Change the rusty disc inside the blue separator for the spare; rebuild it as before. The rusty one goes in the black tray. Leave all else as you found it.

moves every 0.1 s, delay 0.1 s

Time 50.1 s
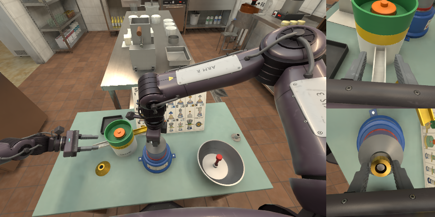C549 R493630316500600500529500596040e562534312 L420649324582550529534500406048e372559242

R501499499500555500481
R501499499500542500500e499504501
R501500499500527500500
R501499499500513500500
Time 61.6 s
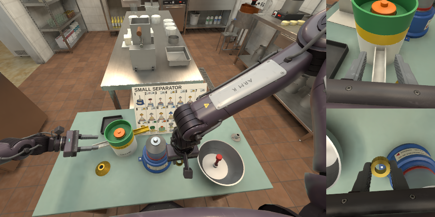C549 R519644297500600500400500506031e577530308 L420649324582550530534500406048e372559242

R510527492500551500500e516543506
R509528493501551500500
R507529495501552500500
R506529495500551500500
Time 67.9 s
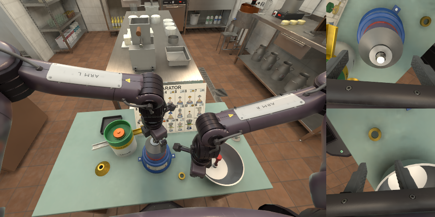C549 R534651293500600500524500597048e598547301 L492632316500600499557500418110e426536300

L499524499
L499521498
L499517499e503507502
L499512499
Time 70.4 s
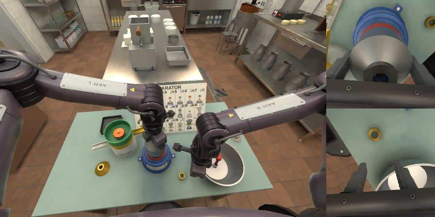C549 R534650293500600500524500597048e598547301 L492635316500600500557500418093e426536300

L499460499e497470491
L500460500e500467489
L499462498e499472489
L495466495e496473487
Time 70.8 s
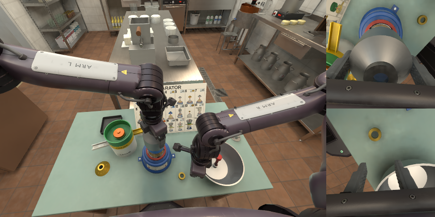C549 R534650293500600500524500597048e598547301 L492620316500600500557500418093e425526296

L489473489e490476485
L479486480e479487485
L470499472500501500500e469498486
L465511468e466506488
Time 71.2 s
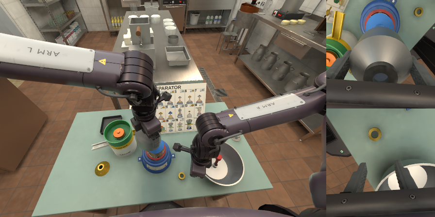C549 R534650293500600500524500597048e598547301 L483611308500600500557500418093e416517288

L465521468500502500500e467511489
R500500499 L469530470e473516493
L473536473499502500500
L476540476
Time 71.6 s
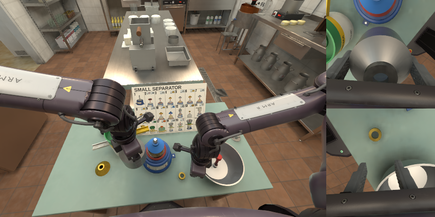C549 R534651294500600500524500597048e599547302 L470624296500600500554500416093e404524285

L479543479500501500500
L483545483500502500500
L486547486e492539505
L489549489500501501500e493545505
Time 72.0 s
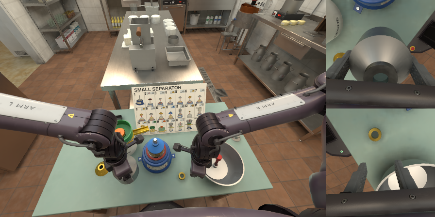C549 R534651294500600500524500597048e599548302 L462645288500600499552499415093e398539286

L492548492501502500500e497541504
L495542495e497534502
L498535497e497533498
L499526498500500500500e497529496
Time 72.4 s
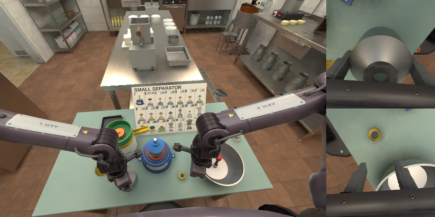C549 R534650293500600500524500597048e599547301 L459662286500600500551500414093e398551287

L500517499e500518498
L500511499
L500507499500500500517
L501503500
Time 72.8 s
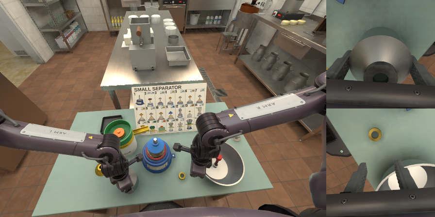C549 R534650293500600500524500597048e599547301 L459671286500600500551500414093e397561286

hold
L500499499
hold
hold
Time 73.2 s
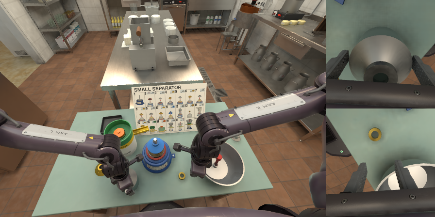C549 R534650294500600500524500597048e599547301 L459671286500600500551500414110e397561287

hold
hold
R496496501500500500503 L500493499
R490491504 L500486499
R481484509500501500500 L500477499
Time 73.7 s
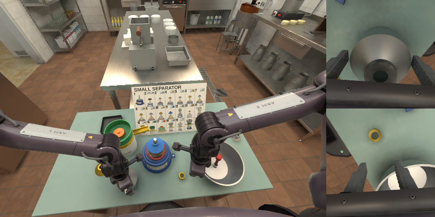C549 R532649295500600500524500597048e597546302 L459668286500600500551500414110e396559286

R473478513500503500500 L500471499
R468473517500504500500e473483512 L500468500
R464471518500505500500e469480512 L499470499
R463470519500506500500e465473509 L496478499
